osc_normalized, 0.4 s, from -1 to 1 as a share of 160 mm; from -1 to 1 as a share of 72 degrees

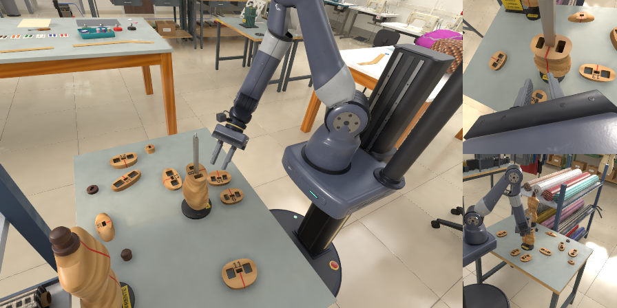R 386 -144 922, 56 36 -74, 56 -83 2, 33. Base. Camera 646 358 1448, -39 -65 -65, -89 45 9

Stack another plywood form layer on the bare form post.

[-0.102, -0.034, -0.209, -0.002, 0.000, 0.222, 0.41, 0.000, 0.000, 0.000]
